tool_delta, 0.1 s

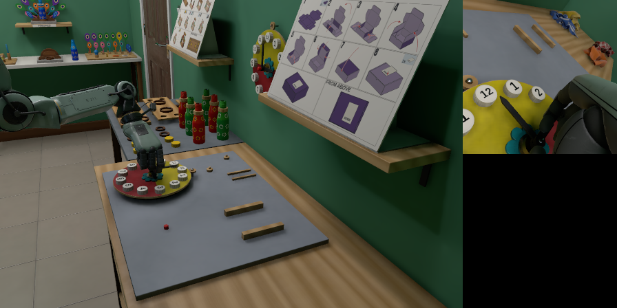R -247 547 1056, 0 100 0, 63 0 -78, 11, tips 22 34 128, 24 77 131, 8 52 85, -14 51 74. Base. Camera 610, 1 42 91, 100 -2 0

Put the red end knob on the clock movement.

R500500499500500500499t500501500i500499500m500501504r500498505
